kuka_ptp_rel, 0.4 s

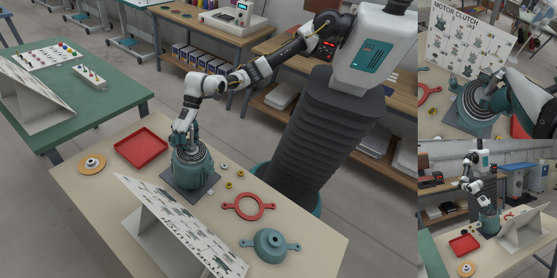R joints 27 40 83 49 -70 13, 562 -447 198, 7 31 -95, 98 -20 0, 25, tips 15 25 124, 23 65 126, 6 66 125, -10 40 61, -21 40 55. Torso joints 374. Base. Camera 1012 -185 770, -64 -28 -71, -47 88 8

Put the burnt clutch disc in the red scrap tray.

PTP_REL {A1 0.68, A2 0.59, A3 0.89, A4 0.28, A5 -1.30, A6 0.76}
GRIP(10.8)
SET_ring({ring_x 0.1, ring_y 0.9, ring_z -3.5})
SET_little({little_x -0.3, little_y 1.2, little_z -2.3})
